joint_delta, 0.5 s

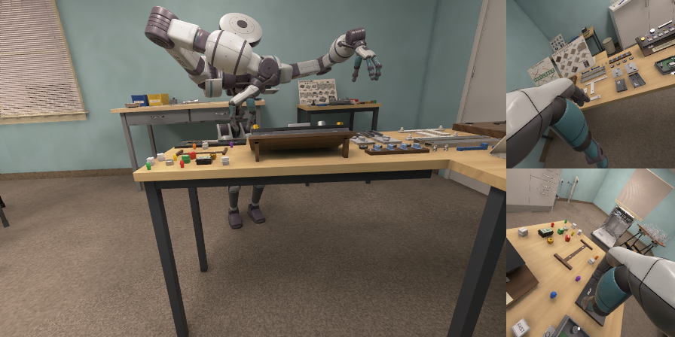R joints 150 29 -121 112 -83 104 -8, 656 -155 840, 0 -4 -100, -11 -99 3, 15, tips 21 33 153, 23 83 155, 9 54 93. L joints 107 110 -54 121 95 -66 16, 520 573 1019, 0 0 -100, -100 0 0, 119, tips 22 14 152, 30 -130 154, 6 -130 154. Torso joints 271. Base. Camera 1595 -401 969, -91 27 -31, 30 95 -5

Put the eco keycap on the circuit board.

R507636460477556530599501t500500500i500500500m500500500 L499499499500499500500500 B500500500
